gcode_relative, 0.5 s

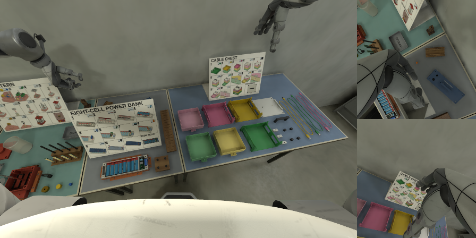R 630 -292 555, 0 0 -100, 100 0 0, 104, tips 9 -10 133, 25 112 135, 6 113 135, -11 113 131. L 653 494 334, 29 -68 -67, 19 -65 74, 9, tips 17 -32 122, 18 -69 124, 6 -47 80, -11 -44 72. Base. Camera 128 2 784, 57 1 -82, 1 -100 0

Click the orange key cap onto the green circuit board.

T2 G91 G1 X-4.0 Y1.5 Z-21.4 A3.9 B1.6 C-0.4 S4.4
T2 M100 (thumb) 0.1 -4.1 -1.0
T2 M100 (index) 0.2 4.9 -2.0
T2 M100 (middle) 0.2 0.1 -2.2
T2 M100 (ring) 0.0 0.0 -3.0
